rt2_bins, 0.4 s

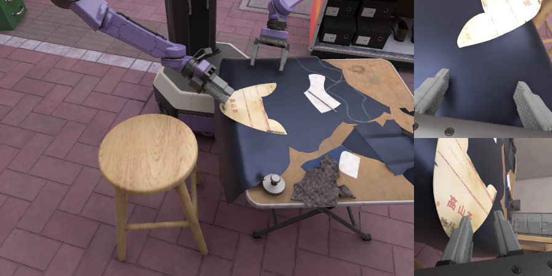R 440 -233 50, 83 40 -40, 37 16 92, 33. L 371 5 19, 41 -56 -72, -80 -59 0, 94. Camera 1000 -701 712, -52 37 -77, 58 82 0

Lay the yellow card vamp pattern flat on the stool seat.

0 108 106 114 144 90 149 167 128 128 128 128 128 128 0
